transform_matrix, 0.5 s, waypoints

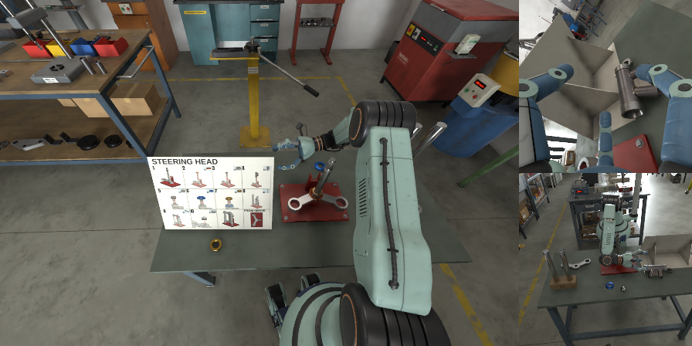R 528 -4 155, 9 97 -22, 9 -23 -97, 84, tips 0 -51 147, 43 25 147, -43 25 147. Base. Camera 45 192 734, 57 -14 -81, -24 -97 0
matrix: 0.992 0.092 0.089 0.528 -0.066 -0.228 0.971 -0.004 0.110 -0.969 -0.220 0.155; gripper: 0.084; thumb: 0.000 -0.051 0.147; index: 0.043 0.025 0.147; middle: -0.043 0.025 0.147
base: 0.000 0.000 0.000

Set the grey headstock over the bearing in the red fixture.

matrix: 0.916 0.400 0.036 0.528 0.195 -0.524 0.829 0.027 0.350 -0.752 -0.558 0.167; gripper: 0.140; thumb: 0.000 -0.080 0.146; index: 0.068 0.039 0.147; middle: -0.068 0.039 0.146
